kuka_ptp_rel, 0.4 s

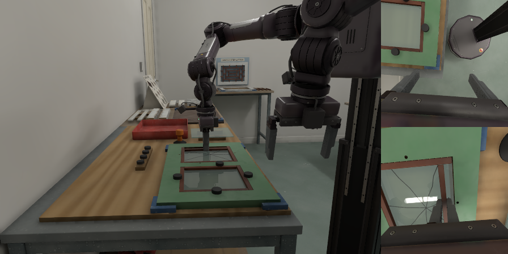R joints 89 66 -119 112 -62 -12 -21, 377 -306 37, 0 0 -100, -43 -90 0, 10. L joints 112 39 -126 118 -54 12 51, 390 115 143, -9 -18 -98, -90 43 0, 110. Torso joints 830. Camera 833 484 330, -43 -87 -23, -89 45 -2

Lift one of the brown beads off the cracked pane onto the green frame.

R: PTP_REL {A1 1.97, A2 3.00, A3 0.81, A4 2.15, A5 -2.60, A6 0.65, A7 -0.62}
R: GRIP(0.0)
L: PTP_REL {A1 0.02, A2 0.01, A3 0.02, A4 0.08, A5 -0.01, A6 -0.04, A7 0.06}
